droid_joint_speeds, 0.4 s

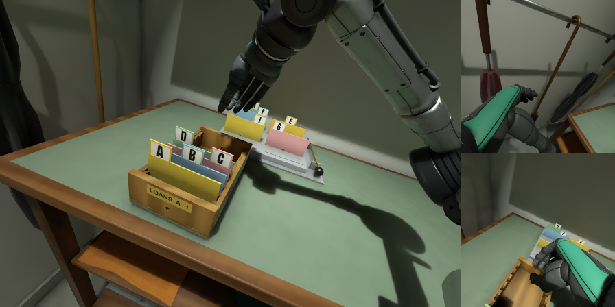R joints 145 62 -82 116 73 -99 95, 587 -241 161, 27 20 -94, 74 -67 7, 14, tips 15 32 125, 21 61 126, 4 61 125, -12 62 122, -28 64 109. L joints 118 111 -20 127 116 -89 89, 365 320 294, 51 -58 -63, -75 -67 1, 96, tips 15 12 123, 21 -106 124, 4 -106 125, -13 -107 122, -28 -104 102. Torso joints 38. Base. Head -33 9. Camera 283 -51 258, 68 -54 -50, -49 -84 24

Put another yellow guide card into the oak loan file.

[-0.17, 0.40, 0.08, -0.29, -0.08, 0.32, -0.63, 0.85, 0.000, 0.000, 0.000, 0.000, 0.000, 0.000, 0.000, 0.000, 0.000, 0.000, 0.000, 0.000, 0.000, 0.000, 0.000, 0.00, 0.00, 0.00, 0.00, 0.00, 0.00, 0.00, 0.00, 0.000, 0.000, 0.000, 0.000, 0.000, 0.000, 0.000, 0.000, 0.000, 0.000, 0.000, 0.000, 0.000, 0.000, 0.000, 0.000, 0.000, 0.000, 0.000, 0.00, 0.00]
